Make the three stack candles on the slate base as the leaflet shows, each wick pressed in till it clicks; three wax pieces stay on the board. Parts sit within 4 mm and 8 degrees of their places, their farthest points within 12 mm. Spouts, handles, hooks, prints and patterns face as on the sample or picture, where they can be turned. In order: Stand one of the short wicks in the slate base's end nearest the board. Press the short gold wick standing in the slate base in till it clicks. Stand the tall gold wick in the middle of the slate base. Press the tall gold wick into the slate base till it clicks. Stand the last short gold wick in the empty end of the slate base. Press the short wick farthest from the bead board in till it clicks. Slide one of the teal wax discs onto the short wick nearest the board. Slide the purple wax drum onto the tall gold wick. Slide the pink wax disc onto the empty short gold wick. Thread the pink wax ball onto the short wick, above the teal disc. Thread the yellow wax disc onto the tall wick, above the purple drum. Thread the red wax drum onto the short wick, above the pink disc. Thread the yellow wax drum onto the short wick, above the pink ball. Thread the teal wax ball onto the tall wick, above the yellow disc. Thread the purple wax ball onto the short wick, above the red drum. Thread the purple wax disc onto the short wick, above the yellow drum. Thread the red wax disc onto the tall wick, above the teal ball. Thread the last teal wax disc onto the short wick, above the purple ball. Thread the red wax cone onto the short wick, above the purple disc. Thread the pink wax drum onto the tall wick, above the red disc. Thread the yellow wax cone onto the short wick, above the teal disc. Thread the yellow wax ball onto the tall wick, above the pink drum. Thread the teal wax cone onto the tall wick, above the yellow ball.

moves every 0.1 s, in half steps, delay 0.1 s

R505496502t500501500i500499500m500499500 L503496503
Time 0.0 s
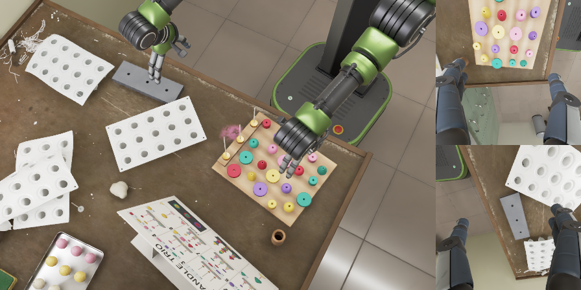C568 R446780431500600500436500423126t500425646i512574647m488574647e495694472 L537784356500600500564500577126t500575645i512426647m488426647e584698401

R504498500498496501500t500503501i500498501m500498501
R506498493494490502500t500510504i500492503m500492503
R507502486491478506500t500503500i500499500m500499500
R511502478486468508500t500512504i500490503m500490503
R513502473485460510500t500498497i500501498m500501498
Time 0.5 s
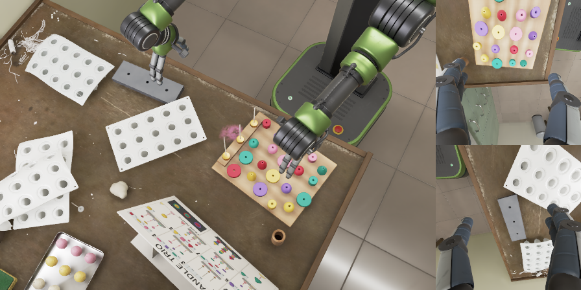C568 R446781429499600497441497419120t500432648i512569648m488569648e497696473 L537784356500600500564500577126t500575645i512426647m488426647e584698400

R517500472485456510500t500499498i500500498m500500498
R517496474485454510500i500502498m500502498
R521494477487454512500t500502499i500498499m500498499
R522492480487454512500t500503499i500496499m500496499
R524490484490454513500t500504500i500496500m500496500
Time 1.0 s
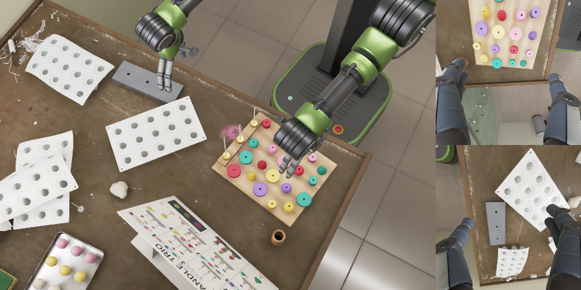C568 R449780423494599485471484406114t500434646i512565647m488565647e507707476 L537784356500600500564500577126t500575645i512426647m488426647e584698400

R527488487490452513500t500504500i500496500m500496500
R530484490492452512500t500505500i500495500m500495500
R532482494494452511500
R533480497496452512500t500504500i500496500m500496500
R535478501499452513500t500504500i500495500m500495500
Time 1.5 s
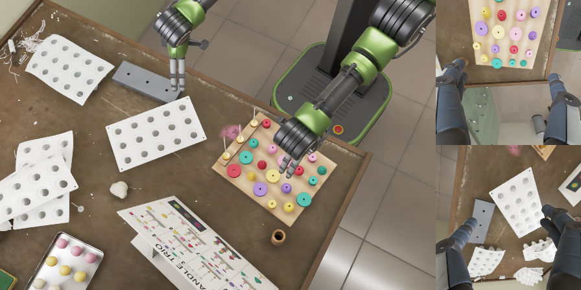C568 R454778420493597477505478403101t500440646i512559647m488559647e516715482 L537784356500600500564500577126t500575645i512426647m488426647e584698400

R535474506499452513500t500504500i500495500m500495500
R537472511501454513500t500504500i500495500m500495500
R539468517501454514500t500504500i500495500m500495500
R540466520504454516500t500504500i500495500m500495500
R542464524506454515500t500505500i500495500m500495500
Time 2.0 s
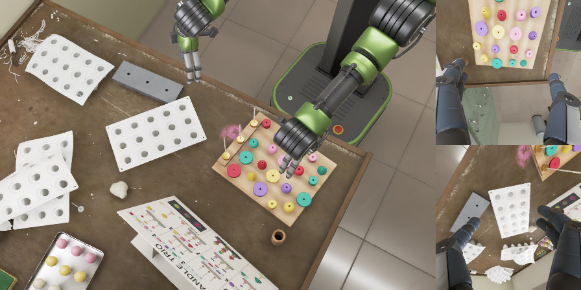C568 R461772422492597475538480410088t500446646i512552647m488552647e526722489 L537784356500600500564500577126t500575645i512426647m488426647e584698400

R540460529509454516500t500504500i500495500m500495500
R541458533509454516500t500505500i500495500m500495500
R542454539511454517500t500504500i500495500m500495500
R542452546514456518500t500505500i500495500m500495500
R538452545513460516500t500505500i500495500m500495500
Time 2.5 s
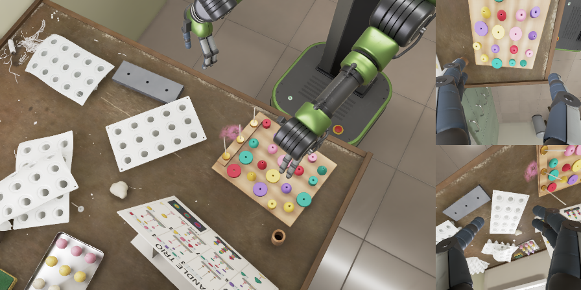C568 R469764429488597478566491425075t500453646i512545647m488545647e535728498 L537784356500600500564500577126t500575645i512426647m488426647e584697400

R532458541512468514500t500505500i500495500m500495500
R523470530508478510500t500505500i500496500m500496500
Rt500504500i500497500m500497500 L503498503
Rt500511498i500491499m500491499
Rt500501500i500499500m500499500
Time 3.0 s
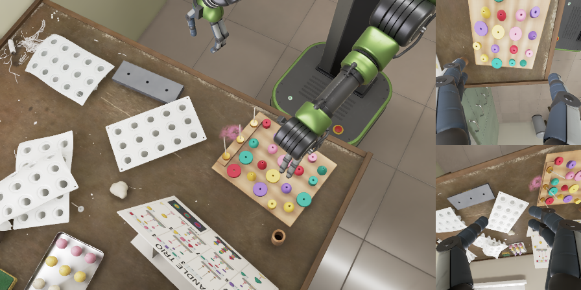C568 R473759434485597482577500436060t500461645i512538646m488538646e539730503 L537784357500600500564500577126t500575645i512426647m488426647e584697400

Rt500499500
hold
hold
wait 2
R503496503
hold
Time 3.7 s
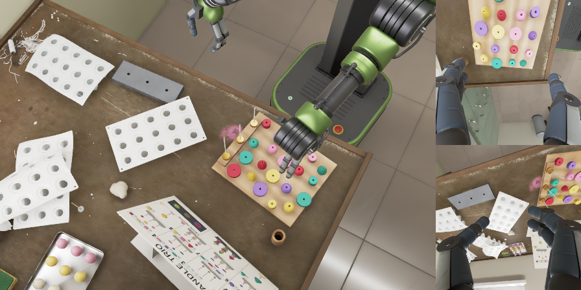C568 R473759435485597482577500436061t500460645i512538647m488538647e539730503 L538784357500600500564500577126t500575645i512426647m488426647e584697400

hold
hold
B500500501
B501500510
B503501525
B506502542
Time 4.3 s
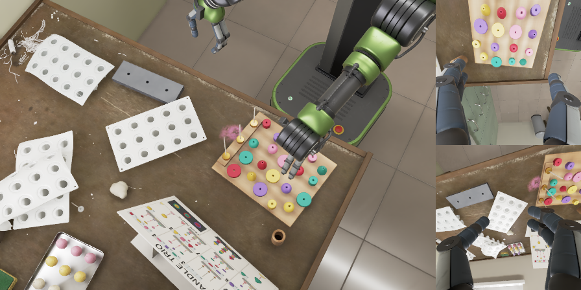C568 R475758430485597481579500439061t500460645i512538647m488538647e539730501 L542783354500600500561500579126t500575645i512426647m488426647e587697399

B507503555
B508504564
B509504569
B509504569
B508503564
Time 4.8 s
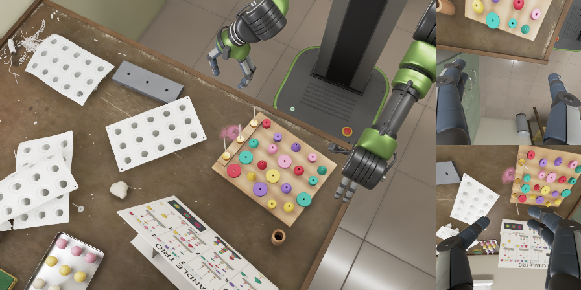C568 R495758396490597478591500459061t500460645i512538647m488538647e541730480 L578784338500600500541500591126t500575645i512426647m488426647e611697393

B507503555
B506502542
B503501527
hold
hold
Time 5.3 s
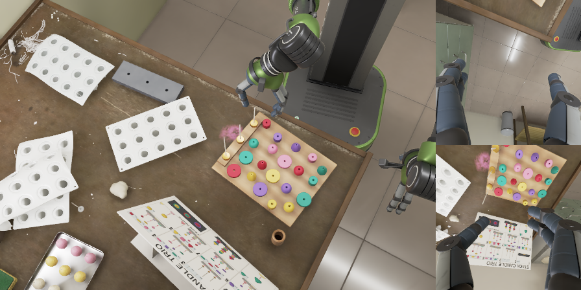C568 R510758379493597477596500471061t500460645i512538647m488538647e543730469 L600784333500600500529500596126t500575645i512426647m488426647e625698392

hold
hold
hold
hold
hold
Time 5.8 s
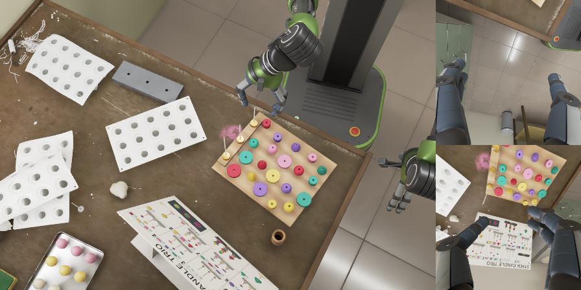C568 R509758380493597477596500471061t500460645i512538647m488538647e543730469 L599784333500600500529500596126t500575645i512426647m488426647e625697392

hold
hold
hold
R501502502 L501500504e498496494
R501512502e499514496 L501512504e498506494
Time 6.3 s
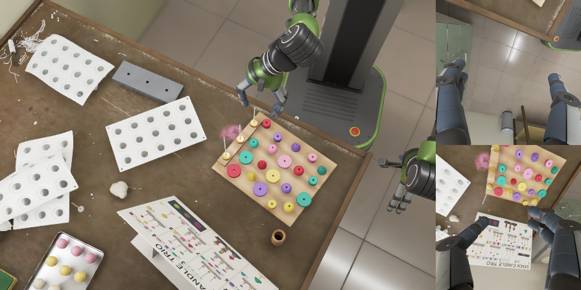C568 R509758380493597477596500471061t500460645i512538647m488538647e543730469 L599784333500600500529500596126t500575645i512426647m488426647e625698392

R501528502e499528496 L501528504e498522494
R501546502e499542496 L501544504e497534493
R501560502e499552498 L501558504e495534487
R501564502e499556498 L501562502e494536485
R501564502e499558498 L501562504e495540487
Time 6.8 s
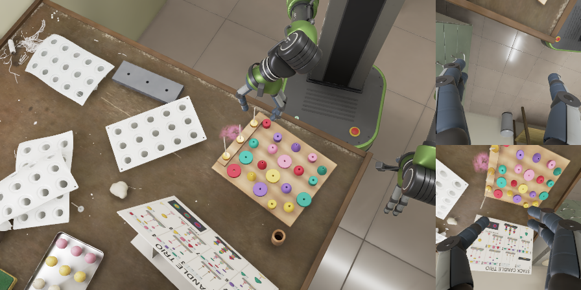C568 R509767380493597477596500471061t500460645i512538647m488538647e543738470 L599793333500600500529500596126t500575645i512426647m488426647e624704391

R501560502e499558498 L501558504e497546493
R501556502e499556496 L502556506e498550494
R501554502e499556496 L501552504e499550496
R501554502e499556496 L501554504e498548494
R501556502e499556496 L501554504e498550494
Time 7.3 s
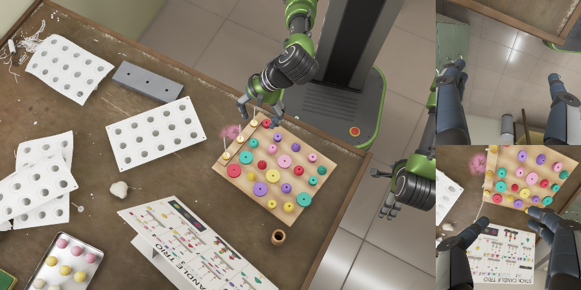C568 R509779380493597477596500471061t500460645i512538647m488538647e543749470 L599805333500600500529500596126t500575645i512426647m488426647e624715390

R501554502e499556496 L501552504e499554496
R501556502e499556496 L501554504e499552496
R501552502e499556496 L501550504e500558500
R501542502e499556492 L502542506e503566507
R501526502e499540492 L501526504e502550506
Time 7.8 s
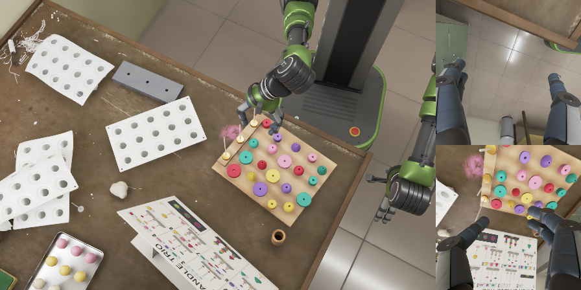C568 R509790380493597477596500471061t500460645i512538647m488538647e543761470 L599815333500600500529500596126t500575645i512426647m488426647e624727391

Le501526504
hold
L502498506
hold
hold
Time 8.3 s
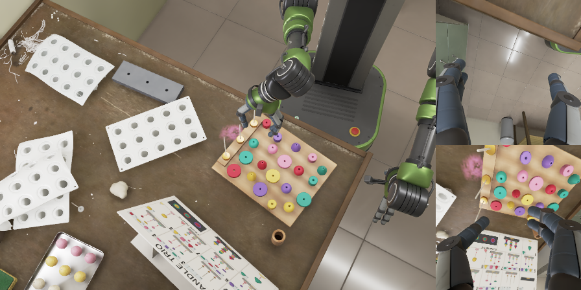C568 R509792380493597477596500471061t500460645i512538647m488538647e543764469 L599817333500600500529500596126t500575645i512426647m488426647e625731392

hold
R488496513497496499500
R475494523497492497500t500503500i500497500m500497500
R466500533496488495500t500506500i500496500m500496500
R462510535494486496500t500503500i500497500m500497500 L501498504
R466522533495484498500t500506499i500495499m500495499
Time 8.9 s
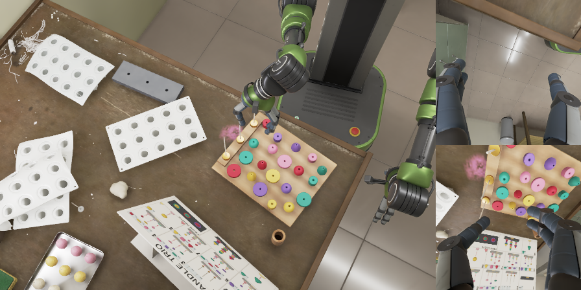C568 R506791382495597476597498475057t500463645i512537647m488537647e543764472 L599817333500600500529500596126t500575645i512426647m488426647e625731392

R473528528495484498500t500514497i500488498m500488498
R478532526496486500500t500504500i500495500m500495500
R481534523496486500500t500505500i500495500m500495500
R481536523496486500500t500513497i500489498m500489498
R481538523496486500500t500503501i500496501m500496501
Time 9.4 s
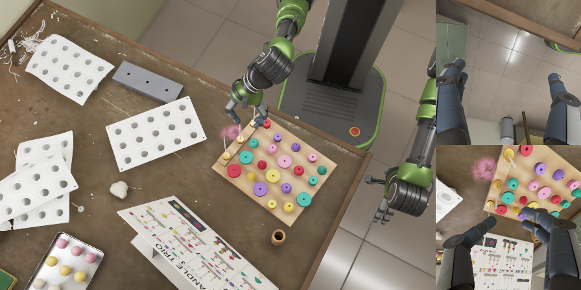C568 R500797388500596472599496486038t500473644i512528646m488528646e543766481 L599817333500600500529500596126t500575645i512426647m488426647e625731392

R482546525493486499500i500500501m500500501
R481554523490484497500t500503500i500497500m500497500
R483578522484482493500t500500501i500499500m500499500
R484594519481482490500t500504499i500497499m500497499
R490594519481484490500t500496501i500501501m500501501
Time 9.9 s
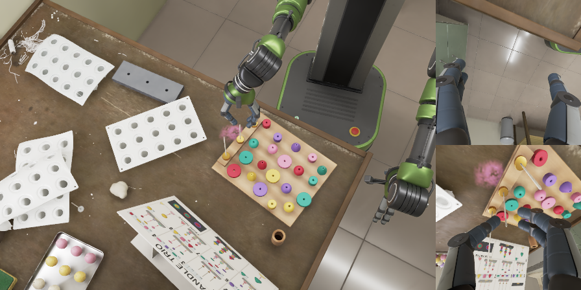C568 R496809392506594467600493497026t500479645i512522646m488522646e546767489 L599817333500600500529500596126t500575645i512426647m488426647e625731392

R494576517484488493500t500497501
R499548513490494496500
hold
hold
hold
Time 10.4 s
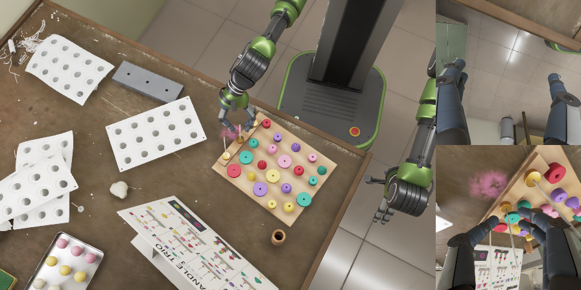C568 R495821394512591460599488504030t500476646i512523647m488523647e548767493 L599817333500600500529500596126t500575645i512426647m488426647e625731392

hold
R499500487
R500502472
R501512465
R502524467
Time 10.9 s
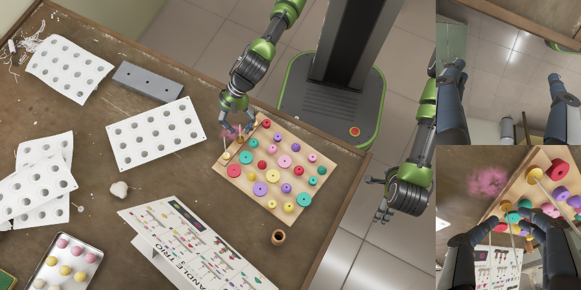C568 R495822391512591460599488504030t500476646i512523647m488523647e546767491 L599817333500600500529500596126t500575645i512426647m488426647e625731392

R502534478
R502540488
R501542497
R501538502
R501526502
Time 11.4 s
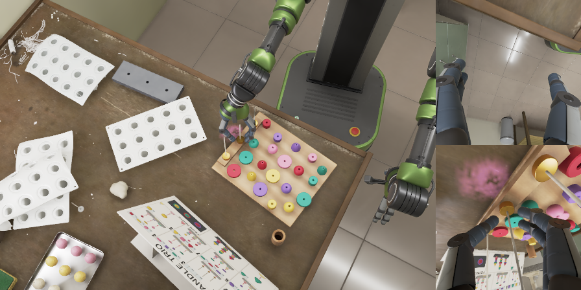C568 R495829388512591460599488504030t500476646i512523647m488523647e545766488 L599817333500600500529500596126t500575645i512426647m488426647e625731392

R501514502
hold
Rt500504500i500496500m500496500
Rt500505500i500495500m500495500
Ri500495500m500495500
R503502501500498500500t500506500i500494500m500495500
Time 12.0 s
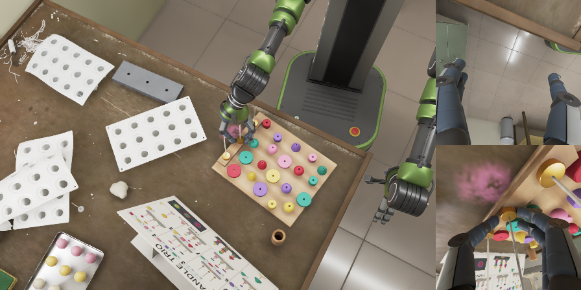C568 R495831388512591459599489504026t500477646i512521647m488520647e545766488 L599817334500600500529500596126t500575645i512426647m488426647e625731392

Rt500506500i500494500m500495500
Rt500507499i500494499m500495500
Rt500503499i500497499m500499500
Rt500507497i500495498m500498499
Rt500510496i500492497m500496498
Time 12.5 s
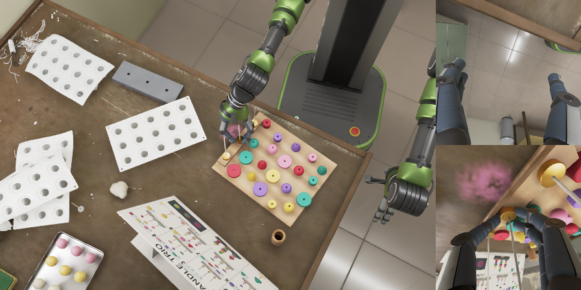C568 R495831388512591460599489505021t500479646i512519647m488514647e545766488 L599817334500600500529500596126t500575645i512426647m488426647e625731392

Rt500512496i500491497m500494498
R503500501m500495498
R501484502
R501462504
R498434522i500490497
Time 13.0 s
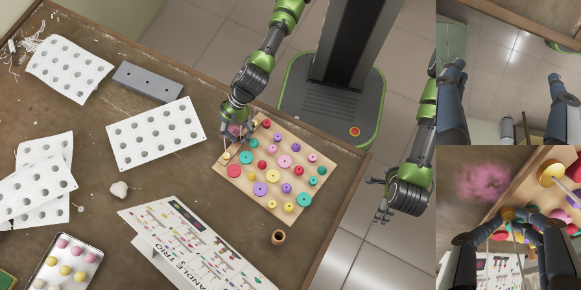C568 R495830388512591460599489505013t500483645i512519647m488508644e545767488 L599817333500600500529500596126t500575645i512426647m488426647e625731392

R493414546t500506498m500501500
R476408570t500502499i500492497m500503501
R458412584t500502500i500492498
R432434590t500503499
R411458590t500505498i500491497m500499500
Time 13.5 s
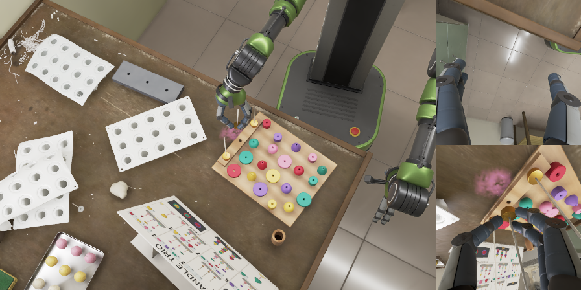C568 R491814398512591459599489505015t500482645i512518647m488511645e549767495 L599817333500600500529500596126t500575645i512426647m488426647e625731392

R395482587t500507498
R386496582t500504499i500494498m500501500
R381506580t500503499
R381510580m500502501
R379510581i500493498
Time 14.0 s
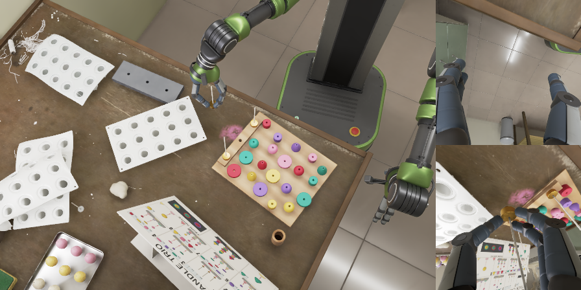C568 R470812414513590459599488505015t500482645i512518647m488511645e546767491 L599817333500600500529500596126t500575645i512426647m488426647e625731392

R381510580t500505499i500492498m500499500
R380512578t500506498
R382516577t500505499
R387528573t500503499i500493498m500501500
R398540567t500504499i500492497m500499500
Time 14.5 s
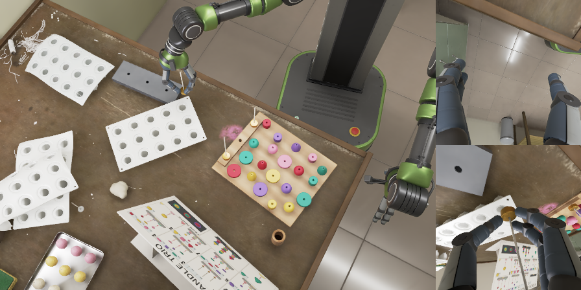C568 R445815429513590459599488505015t500483645i512518647m488511645e534765487 L599817333500600500529500596126t500575645i512426647m488426647e625731392

R426550551t500505498i500491497
R455550533t500507498
R481536516i500490496m500498499
R494520507t500506498i500491497m500499499
R499506503t500503499i500493498m500502500
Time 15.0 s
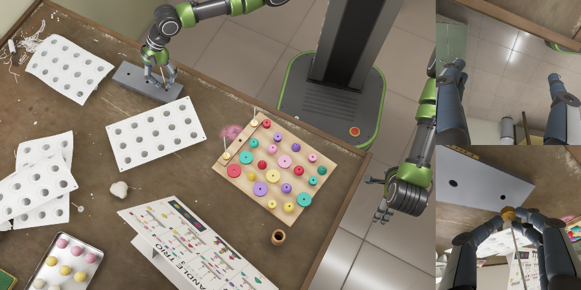C568 R433824437513590459599488505014t500483645i512518647m488510645e526764486 L599817333500600500529500596126t500575645i512426647m488426647e625731392

Rt500502499
hold
Rt500503499m500501501
Ri500494498
hold
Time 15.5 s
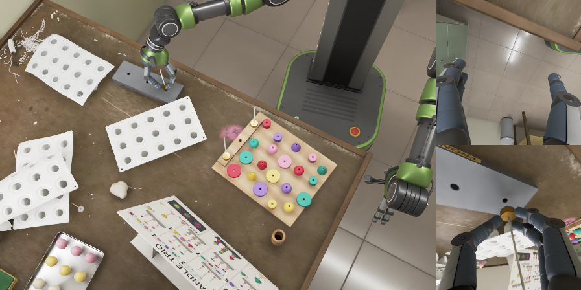C568 R433824437512591460599489505016t500482645i512518647m488512646e526764486 L599817333500600500529500596126t500575645i512426647m488426647e625731392

hold
R504496500
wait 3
R501504504
R500512506
R500518506
R500518506
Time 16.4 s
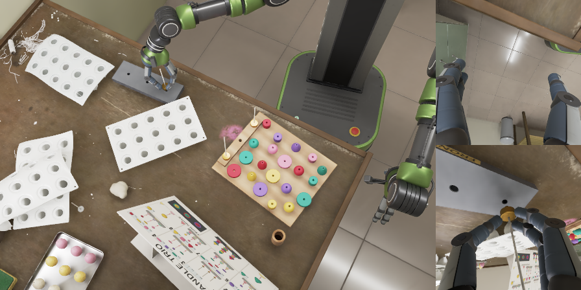C568 R433826438513591460599488505016t500482645i512518647m488512646e526764486 L599817333500600500529500596126t500575645i512426647m488426647e625731392

R501516504
R501516502
R503516501
R501514502i500496499
R503510501t500501500i500498500
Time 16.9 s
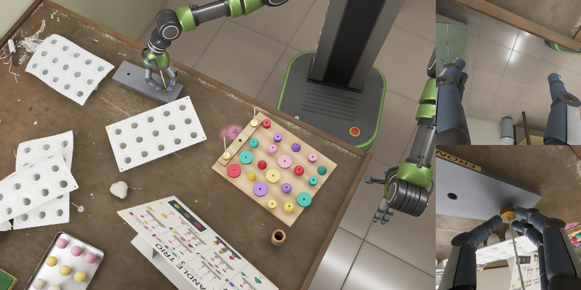C568 R433830438513591460599488505016t500482645i512518647m488512646e525764486 L599817333500600500529500596126t500575645i512426647m488426647e625731392

Rt500499500i500501500m500501500
Rt500498500i500502500m500503500
Rt500497500i500503500m500504500
Rt500496500i500504500m500505500
Rm500504500
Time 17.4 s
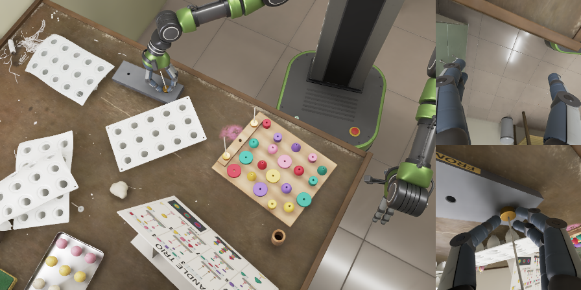C568 R433830438513591460599488505023t500478646i512521647m488515646e525764486 L599817333500600500529500596126t500575645i512426647m488426647e625731392

Rt500499500i500501500m500506501
hold
hold
R501494502501500497500i500500499m500502500
R501490502501500493500
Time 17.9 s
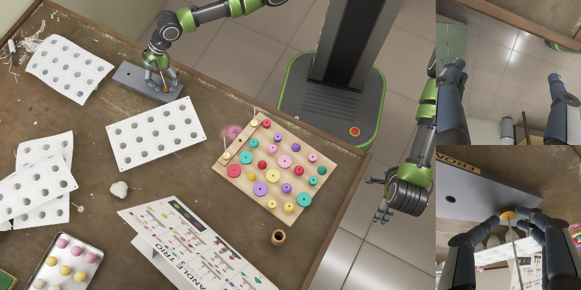C568 R433830438513591460599488505027t500477646i512522647m488521647e525764486 L599817333500600500529500596126t500575645i512426647m488426647e625731392

R500484500502500488500m500501500
R500484500501502487500
R500484500501502487500
R500484500500502489500
R501486502501500491500
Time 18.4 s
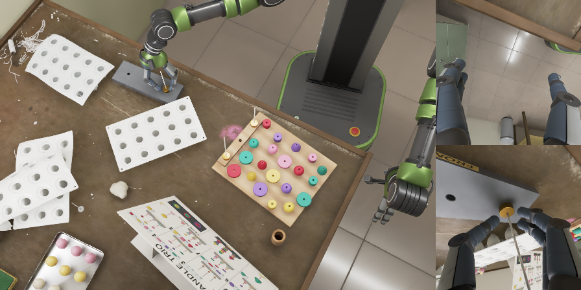C568 R432828438520590461598480504028t500477646i512522646m488522646e521763485 L599817333500600500529500596126t500575645i512426647m488426647e625731392

R503492501
hold
Rt500504500i500496500m500496500
Rt500505500m500495500
Rt500505500i500496500
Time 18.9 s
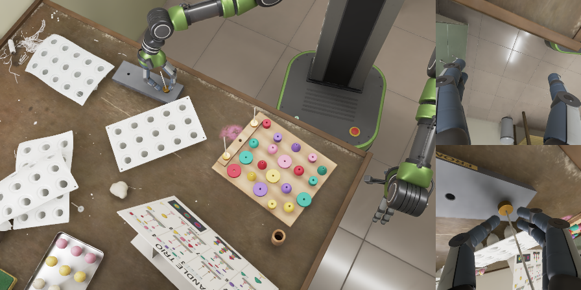C568 R433827438522589461597478504022t500480646i512520646m488519647e520762484 L599817333500600500529500596126t500575645i512426647m488426647e625731392

Rt500505500i500496500m500495500
Rt500505500i500496500m500495500
Rt500505500i500496500m500495500
Rt500505500i500496500m500495500
Ri500496500m500496500
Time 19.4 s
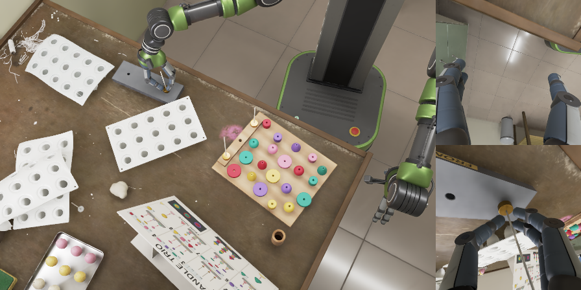C568 R432827438522589461597478504009t500487646i512515646m488512647e520762484 L599817333500600500529500596126t500575645i512426647m488426647e625731392

Ri500495500
Rt500502500i500499500
R503498501t500506498i500497499m500496499
R503502501t500501500i500498500m500499500
R503508501t500499500
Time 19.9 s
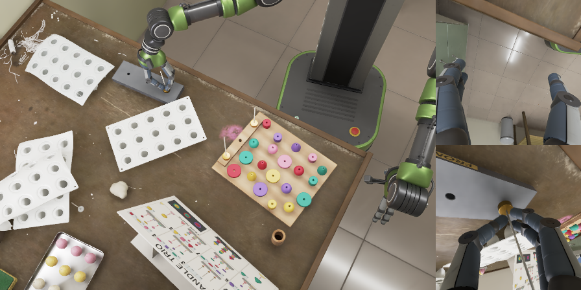C568 R432827438522589461597478504000t500492645i512510646m488508646e520762484 L599817333500600500529500596126t500575645i512426647m488426647e625731392

R503514503
R503516503
R503518503m500501500
R505524502t500498501
R505526502500500500500t500497501
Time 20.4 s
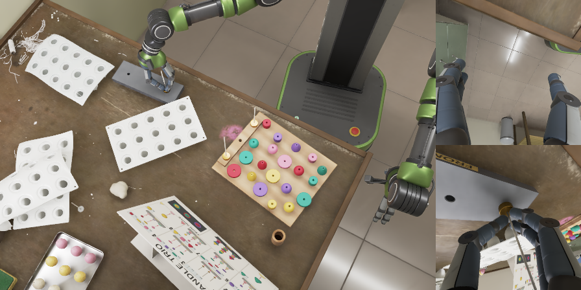C568 R432828438522589460598478504001t500492644i512511646m488509646e519762484 L599817334500600500529500596126t500575645i512426647m488426647e625731392

R506528504t500496502i500498500
R508528503t500496502i500497500
R508526503t500499501i500498500m500499500
R508518503t500502499i500496499m500496498
R507508501
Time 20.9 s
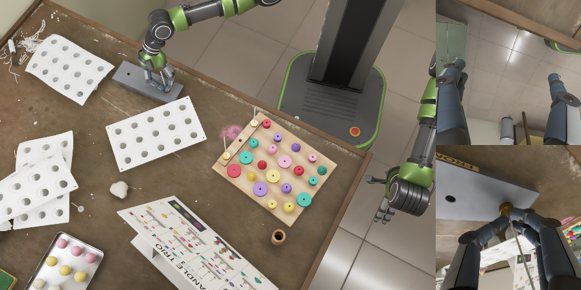C568 R432829438521589460598479504001t500492644i512512646m488509646e519762484 L600817334500600500529500596126t500575645i512426647m488426647e625730391

R507496501t500501500i500497500m500499499
R504484500t500495501i500501501m500505501
R503474501t500492502i500503501m500508502
R503466501t500492502i500504501m500507502
R503464503t500492501i500506501m500507501
